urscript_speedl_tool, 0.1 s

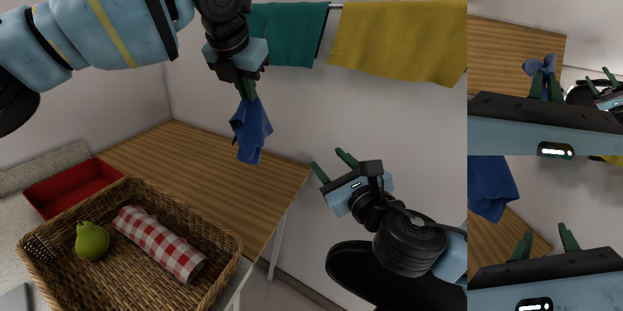R 214 278 378, -15 3 99, 84 -53 15, 50. L 32 148 449, 29 84 45, 80 4 -59, 11. Base. Head 10 35. Camera 1392, 0 57 82, 100 0 0

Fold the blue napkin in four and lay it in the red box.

speedl(in_tool([0.007, -0.085, 0.016, 0.46, 0.16, 0.51]), a=5) # right
rq_move(138) # right
speedl(in_tool([0.000, 0.000, 0.000, 0.00, 0.00, 0.00]), a=5) # left
rq_move(240) # left
set_base([0.000, 0.000, 0.00])
set_head([0.00, 0.00])
